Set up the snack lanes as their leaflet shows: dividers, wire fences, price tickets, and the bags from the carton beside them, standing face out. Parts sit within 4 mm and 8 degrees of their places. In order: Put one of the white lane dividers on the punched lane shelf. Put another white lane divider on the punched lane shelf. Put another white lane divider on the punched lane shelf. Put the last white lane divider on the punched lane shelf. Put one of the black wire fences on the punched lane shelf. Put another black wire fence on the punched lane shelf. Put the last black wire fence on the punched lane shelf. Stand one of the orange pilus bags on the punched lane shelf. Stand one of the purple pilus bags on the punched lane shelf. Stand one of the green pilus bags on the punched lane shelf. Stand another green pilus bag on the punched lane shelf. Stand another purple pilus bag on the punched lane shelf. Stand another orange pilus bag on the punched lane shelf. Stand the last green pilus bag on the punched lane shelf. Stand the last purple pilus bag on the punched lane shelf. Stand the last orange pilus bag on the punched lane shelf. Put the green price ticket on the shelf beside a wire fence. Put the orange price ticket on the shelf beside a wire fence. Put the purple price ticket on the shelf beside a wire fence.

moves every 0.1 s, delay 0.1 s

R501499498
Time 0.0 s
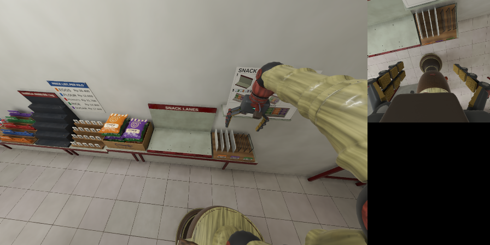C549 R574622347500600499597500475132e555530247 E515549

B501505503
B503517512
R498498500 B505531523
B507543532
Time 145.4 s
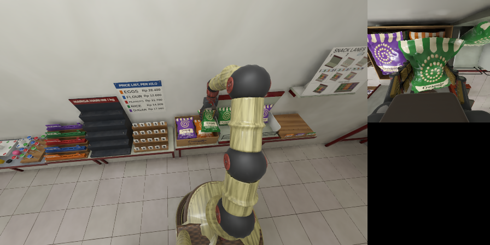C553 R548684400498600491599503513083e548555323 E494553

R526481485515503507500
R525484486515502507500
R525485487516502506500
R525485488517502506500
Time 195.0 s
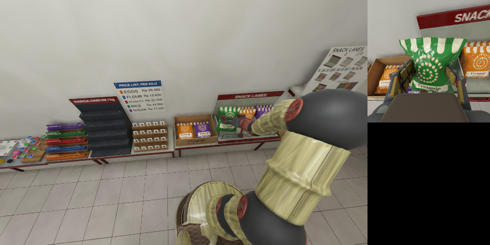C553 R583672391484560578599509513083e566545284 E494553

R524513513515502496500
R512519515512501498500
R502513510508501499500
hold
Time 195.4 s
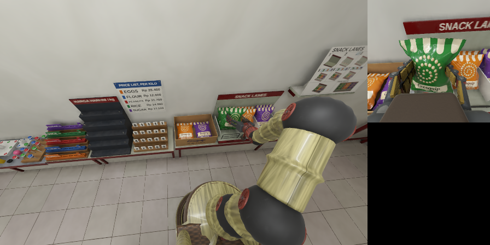C553 R594678397490542590599501511083e574556293 E494553

R496496499
hold
hold
hold
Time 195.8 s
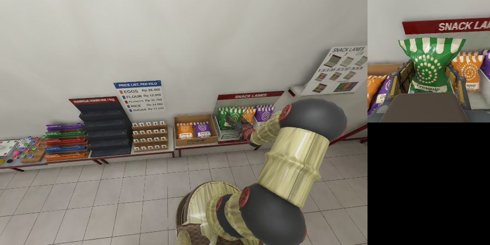C553 R595679398491540591599500510083e575558294 E494553

hold
R497499501
hold
hold
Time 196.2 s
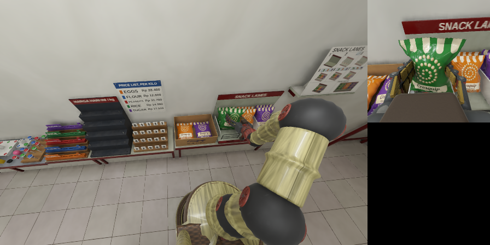C553 R594679398491540591599500510083e575559295 E494553

hold
hold
R499498499
R499504499501498501500
R499516500501493501500
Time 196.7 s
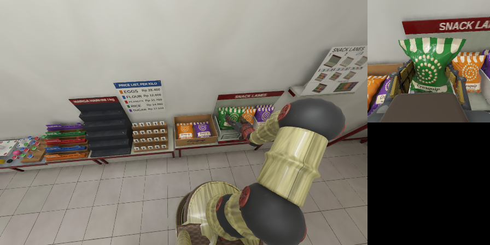C553 R594679399491540591599500510083e575559295 E494553

R500527501501490501500
R501532502502490502500
R500531501502492502500
R499528500501495501500
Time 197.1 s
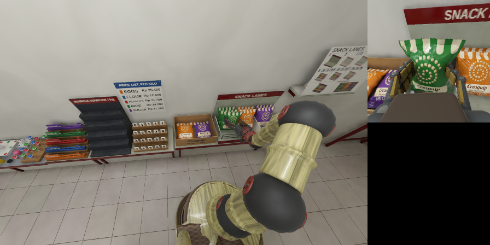C553 R594690400478538590597502523083e584568302 E494553

R498524500499498500500
R498520502497499500500
R498514506495500499500
R498509509493500499500
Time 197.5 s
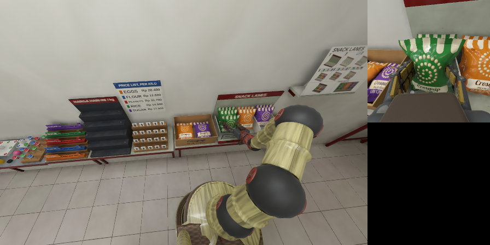C553 R593702400473538588596503528083e590578308 E494553

R498504508493500499540
R499501503496500499540
R500498499499501500540
R500498498500501500540
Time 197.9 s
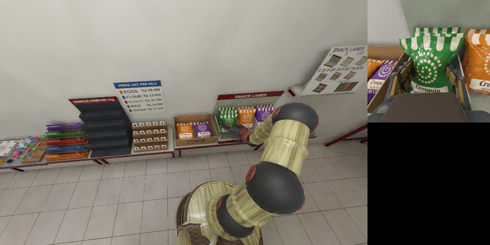C553 R593705404473546585596504528083e588577310 E494553

R499498499500500500540
R498498500500500500539
hold
hold
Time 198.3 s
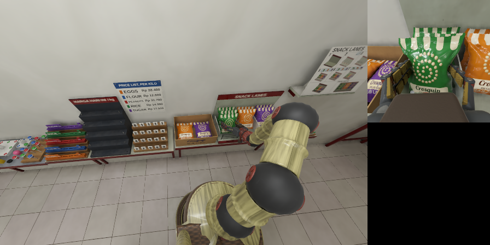C553 R593705404474546585596505527107e588577310 E494553

R499498498
hold
hold
hold
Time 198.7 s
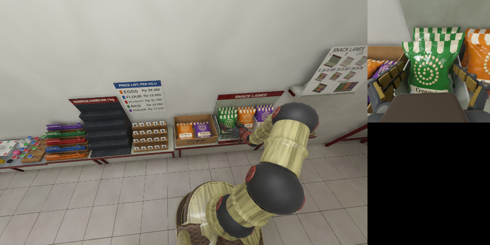C553 R593705404474546585596505527132e588577310 E494553

hold
hold
hold
hold
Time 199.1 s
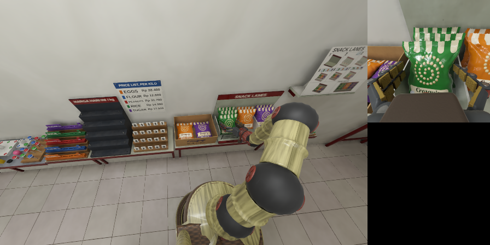C553 R593705404474546585596505527132e588577310 E494553

R499497497
hold
hold
hold
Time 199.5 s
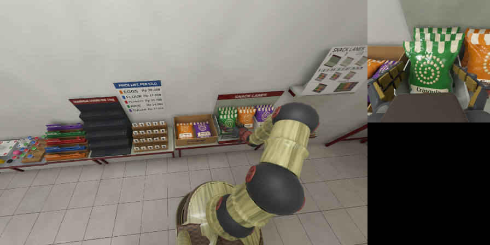C553 R593705403474546585596505527132e588577310 E494553

R508498488
R515497476
R516487468
R511475467
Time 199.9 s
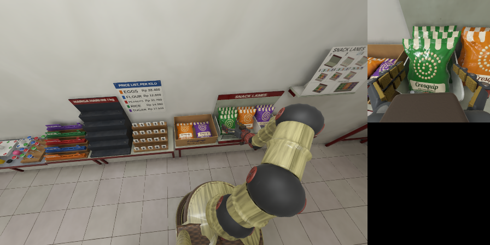C553 R596705400474546585596505527131e591576307 E494553

R502465469497500500500
R493461474492501500500
R482466483487501500500
R473475490483501500500
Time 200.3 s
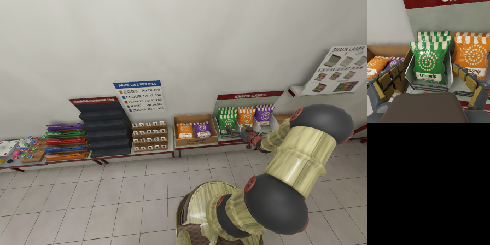C553 R598692386475550583596506526132e585562295 E494553

R470480494481502500500
R470481495481502501500
R469482495481502501500
R469483496482502500500
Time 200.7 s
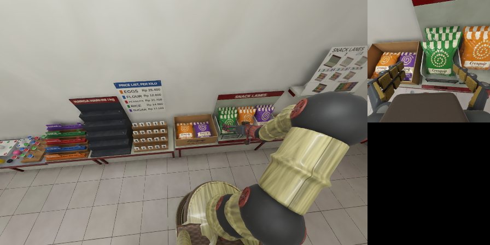C553 R587683382477570567597513520132e572547287 E494553

R470487500483501499500
R471491503484501498500
R471495507484501498500
R470498510485500497500
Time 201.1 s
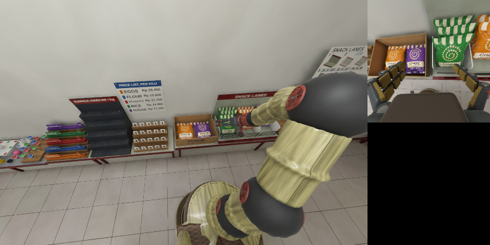C553 R575678382480586548598515514132e563538288 E494553

R469503514485500496500
R467509520485500495500
R465514526484499493500
R464518529484499492500
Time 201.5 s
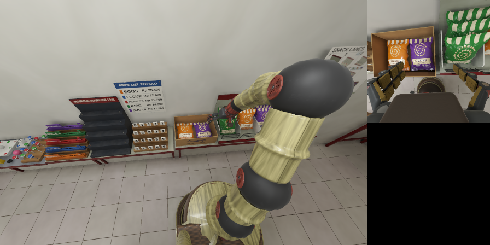C553 R561680388486595527599511510132e557538298 E494553

R465519530485499492500
R471516525488499494500
R479511518491499496500
R490504507496500498500
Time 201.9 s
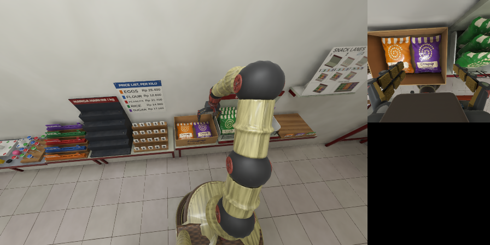C553 R547688400498600504599502510132e549550317 E494553

R498499500
hold
hold
hold
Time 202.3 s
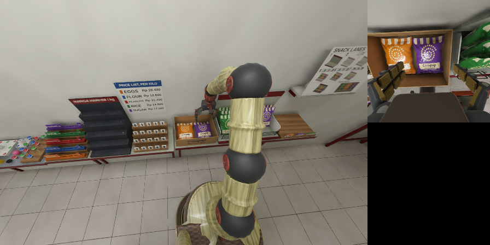C553 R544689402500600500599500510132e546553321 E494553

hold
R501500500
R502500500
R502499500
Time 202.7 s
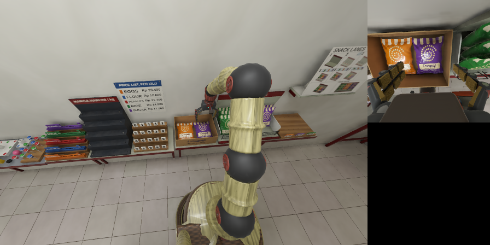C553 R544690403500600500599500510132e546553322 E494553

hold
hold
R499515499495499497500
R498533499491499495500
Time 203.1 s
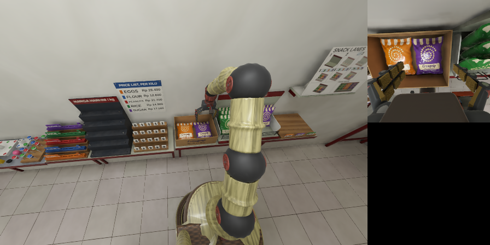C553 R545690403500600500599500510132e547553322 E494553

R498547499489499494500
R498548500490499494500
R499543498493499495500
R500537497497499497500
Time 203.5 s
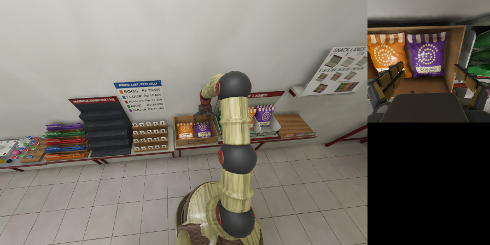C553 R544708403508598485599494512132e543568336 E494553

R501533497
R501532498
R501530500
R501527499500500501487
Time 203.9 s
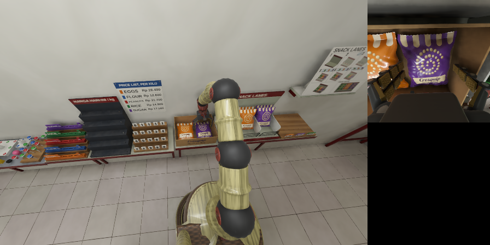C553 R544724403511598482599491513132e541579344 E494553

R500514499500500502500
R500500500501500504473
R501494499501500505500
R501495498500500505460
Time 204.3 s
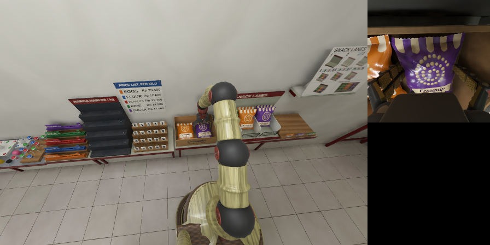C553 R544732403509598481599494513132e542584346 E494553

R501496499499500504500
R500497500499500503500
R500498500
hold
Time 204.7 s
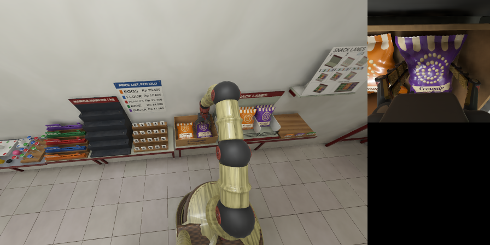C553 R544730403503598481599500514110e544583346 E494553

hold
R500499497500500501490
R500500498500500501490
R501500498500500500490
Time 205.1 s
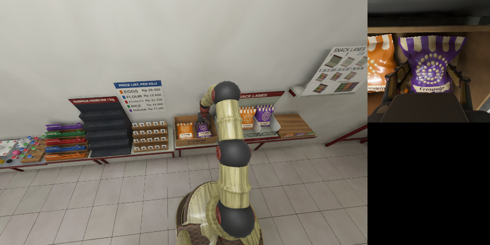C553 R544730403503598481599500514094e544583346 E494553

hold
R500500498
R500500498500500501490
R500500498500500501490
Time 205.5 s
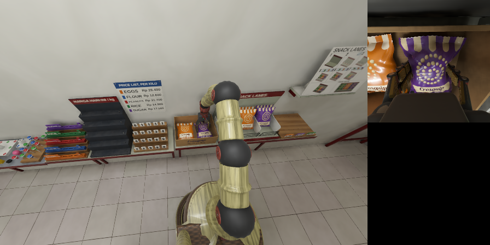C553 R544730403503598481599499514087e544583346 E494553

hold
hold
R499502497
hold
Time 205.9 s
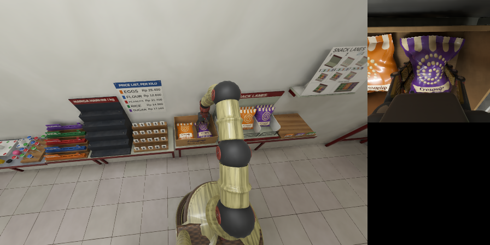C553 R544729403503598481599499514080e544583346 E494553

hold
hold
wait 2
R500486498
R500470498
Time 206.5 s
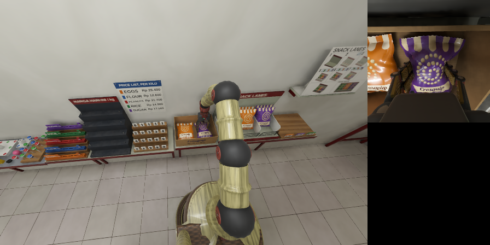C553 R544729403503598481599499514080e544583346 E494553

R500457498
R500451498
R501449499
R501450499
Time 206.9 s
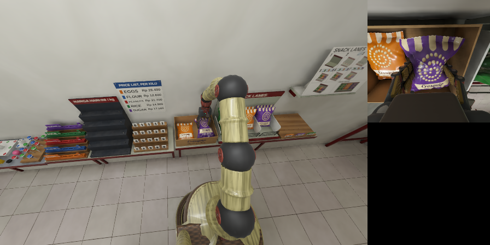C553 R543711403502598481599500514079e545572339 E494553

R502450499
R505451499500500500500
R516456496503500500500
R529462493507501501500
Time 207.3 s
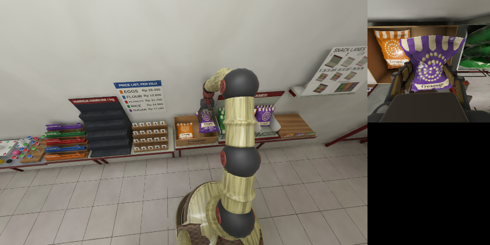C553 R545690403502598483599500514079e546561330 E494553

R542472490510501501500
R550481489512500501500
R552487488513500501500
R551487489513501501500
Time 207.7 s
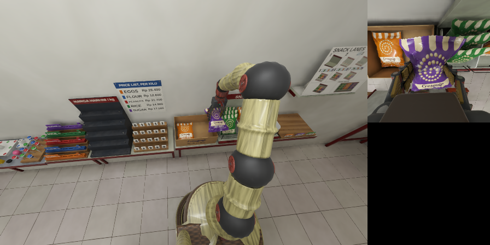C553 R563680399500600499599500513079e553549317 E494553

R551487489513501501500
R551487488513501501500
R551487488513501501500e520489479
R551487489513500501500e520491481
